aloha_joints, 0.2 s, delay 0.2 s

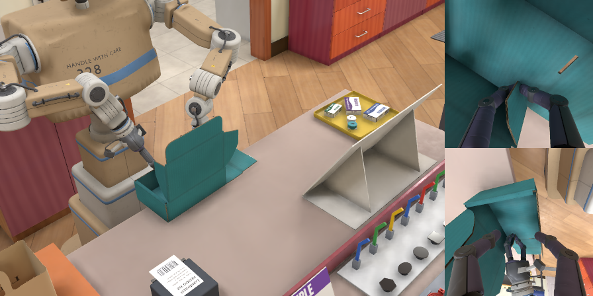R joints 96 25 -95 110 -62 -8 7, 404 -73 920, 21 37 -91, -96 26 -11, 59, tips 0 -40 147, 0 36 146. L joints 77 10 -88 77 -68 -23 94, 472 65 815, 28 -18 -94, -51 81 -30, 0, tips 0 8 140, 0 -5 144. Torso joints 482. Base. Camera 1439 -685 1846, -61 52 -60, 67 74 -5
[1.347, 0.179, -1.543, 1.342, -1.190, -0.405, 1.639, 0.00, 0.000, 0.008, 0.140, 0.000, -0.005, 0.144, 1.672, 0.441, -1.665, 1.916, -1.089, -0.132, 0.127, 0.47, 0.000, -0.040, 0.147, 0.000, 0.036, 0.146, 0.482, 0.000, 0.000, 0.000]

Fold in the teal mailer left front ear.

[1.327, 0.172, -1.561, 1.316, -1.174, -0.405, 1.618, 0.00, 0.000, -0.003, 0.136, 0.000, 0.025, 0.126, 1.574, 0.184, -1.699, 1.599, -1.134, -0.193, 0.457, 0.44, 0.000, -0.036, 0.146, 0.000, 0.036, 0.147, 0.481, 0.000, 0.000, 0.000]
